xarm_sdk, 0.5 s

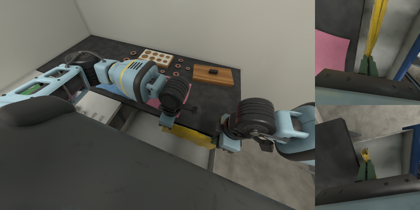R 381 -143 824, -2 0 -100, -100 -1 2, 3. L 380 55 823, -1 -1 -100, -100 0 1, 4. Base. Head 23 57. Camera 192 27 1258, 50 21 -84, 39 -92 0
right.set_servo_cartesian([380.9, -142.7, 823.5, 179.1, -0.2, -89.6])
right.set_gripper_position(21)
left.set_servo_cartesian([379.9, 55.4, 823.3, 179.7, -0.6, -89.9])
left.set_gripper_position(29)
base.move(0.0, 0.0, 0.0)
head.move(22.9, 57.2)

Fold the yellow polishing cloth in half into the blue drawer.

right.set_servo_cartesian([381.7, -143.6, 780.9, 179.2, -0.2, -89.6])
right.set_gripper_position(0)
left.set_servo_cartesian([379.6, 55.4, 781.0, 179.8, -0.6, -89.9])
left.set_gripper_position(45)
base.move(0.1, 0.0, 0.0)
